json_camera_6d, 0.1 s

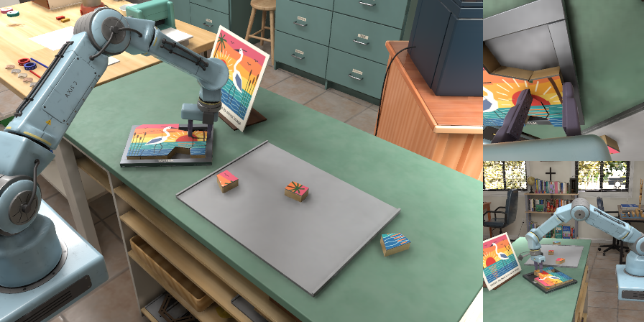R -102 -82 1332, -12 80 59, 99 8 8, 44. Base. Camera 754, -1 -81 -59
{"arm": {"position": [-0.102, -0.082, 1.332], "rotation": [-0.015, -0.600, 0.800, 0.993, 0.084, 0.081], "gripper": 0.044}, "base": [0.000, 0.000, 0.000]}

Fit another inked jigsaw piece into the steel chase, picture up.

{"arm": {"position": [-0.101, -0.081, 1.333], "rotation": [-0.016, -0.599, 0.800, 0.993, 0.082, 0.081], "gripper": 0.054}, "base": [0.000, 0.000, 0.000]}
